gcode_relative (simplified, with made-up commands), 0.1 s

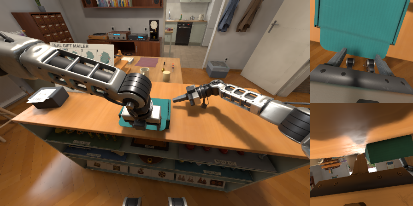R 559 -111 44, 7 89 -45, -100 8 0, 0. L 362 35 82, 26 -3 -97, -14 -99 0, 85. Base. Head 0 42. Camera 124 0 414, 74 0 -67, 0 -100 0

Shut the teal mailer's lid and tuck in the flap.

T1 G91 G1 X0.0 Y20.7 Z-2.4 A0.3 B-0.2 C1.0 S0.0
T2 G91 G1 X2.8 Y-0.3 Z-7.3
